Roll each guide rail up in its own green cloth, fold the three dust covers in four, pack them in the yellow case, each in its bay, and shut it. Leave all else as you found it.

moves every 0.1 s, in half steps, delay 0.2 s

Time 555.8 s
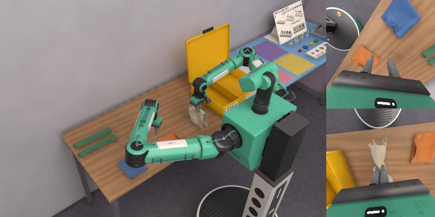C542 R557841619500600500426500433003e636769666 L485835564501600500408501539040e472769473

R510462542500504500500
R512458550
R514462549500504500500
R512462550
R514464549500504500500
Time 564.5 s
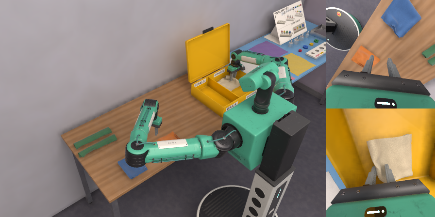C542 R638869740495600496420494440026e693790669 L485835564501600500408501539040e472769473

R511492506503500495500
R511490506505500493500
R510488505505500493497
R508482503505500493500
R507474502506500495500
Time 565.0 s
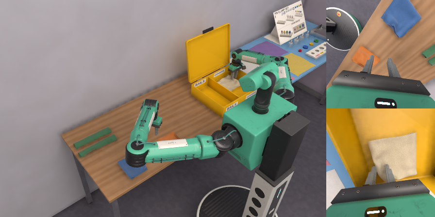C542 R641867743500600499420500440024e693789669 L485835564501600500408501539040e472769473

R504466502506500495500
R503460500505500493500
R496456490e503478500 Le498502504
R493454480498500501504e511474498
R487450464497500505500
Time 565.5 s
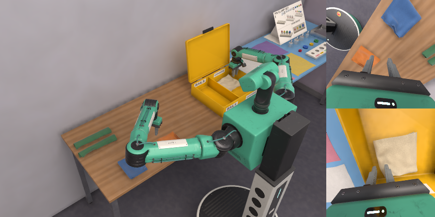C542 R642858743505600504420506440023e695784668 L485835564501600500408501539040e472769473

R480446451497500505503
R474442440497500505500
R473442439495500504500
R483464459
R495488486
